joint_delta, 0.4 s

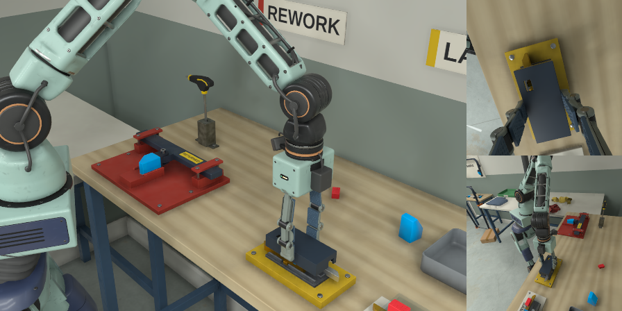R joints -9 42 -41 103 36 48 15, 494 -184 71, 1 -1 -100, 90 44 1, 56. Torso joints 395. Base. Camera 152 -938 667, 24 86 -45, 96 -28 -1

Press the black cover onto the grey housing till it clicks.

R510515514502512484491491 B500500500
